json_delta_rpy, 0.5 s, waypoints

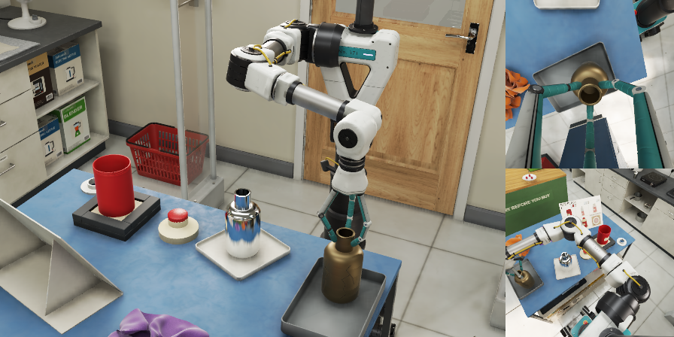R 580 114 185, 0 0 -100, -53 85 0, 38, tips 0 -25 198, 22 13 199, -23 14 199. Base. Camera 1888 360 1140, -81 -30 -50, -35 94 0

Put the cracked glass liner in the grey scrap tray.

{"arm": {"position": {"x": -0.2, "y": -0.1, "z": -1.3}, "rotation": {"roll": 0.0, "pitch": 0.1, "yaw": 0.5}, "grip": 0.23, "thumb": {"thumb_x": 0.0, "thumb_y": -1.5, "thumb_z": 0.2}, "index": {"index_x": 0.9, "index_y": 1.2, "index_z": 0.0}, "middle": {"middle_x": -1.4, "middle_y": 0.6, "middle_z": 0.0}}}
